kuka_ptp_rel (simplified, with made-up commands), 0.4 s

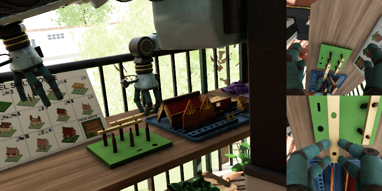R joints 65 32 -92 107 65 -82 88, 387 -71 126, 0 -1 -100, 98 -19 0, 10, tips 18 -13 130, 19 13 130, -19 13 130, -19 -13 130. L joints 47 71 -47 115 88 -88 -137, 424 278 258, 2 -21 -98, 100 7 0, 112, tips 19 66 131, 19 -66 131, -19 -66 131, -19 66 131. Torso joints 799. Base. Camera -298 556 398, 73 -65 -23, -68 -73 -11

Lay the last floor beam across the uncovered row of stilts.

R: PTP_REL {A1 -0.79, A2 -1.52, A3 -0.27, A4 -2.41, A5 -0.65, A6 0.82, A7 -0.55}
R: GRIP(0.0)
L: PTP_REL {A1 -0.02, A2 0.01, A3 0.00, A4 -0.05, A5 0.02, A6 0.02, A7 -0.06}
L: GRIP(111.1)
